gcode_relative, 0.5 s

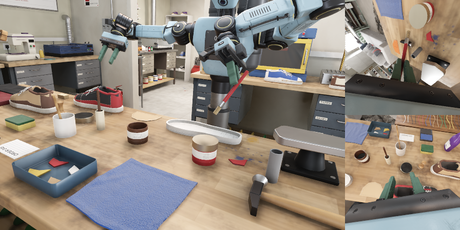R 441 -389 245, 67 6 -74, 30 -93 20, 40. L 536 200 236, 63 39 -67, -78 32 -54, 9. Camera 1188 357 359, -83 -45 -33, -49 87 3

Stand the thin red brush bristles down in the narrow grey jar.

T2 G91 G1 X48.1 Y112.3 Z3.5 A24.3 B17.7 C-14.3 S0.3
